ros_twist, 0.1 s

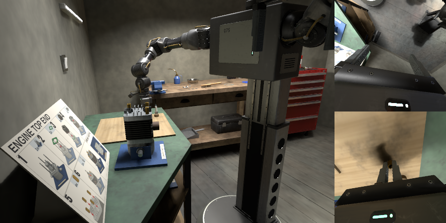R 365 -502 35, 0 0 -100, -30 -95 0, 12. L 485 407 427, 0 0 -100, 0 100 0, 110. Base. Camera 848 605 425, -48 -83 -30, -86 51 -4

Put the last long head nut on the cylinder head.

right_twist: {linear: {x: 0.053, y: 0.080, z: 0.138}, angular: {x: 0.00, y: -0.01, z: 0.47}}
right_gripper: {position: 0.000}
left_twist: {linear: {x: 0.000, y: 0.000, z: 0.000}, angular: {x: 0.00, y: 0.00, z: 0.00}}
left_gripper: {position: 0.110}
cmd_vel: {linear: {x: 0.000, y: 0.000}, angular: {z: 0.00}}
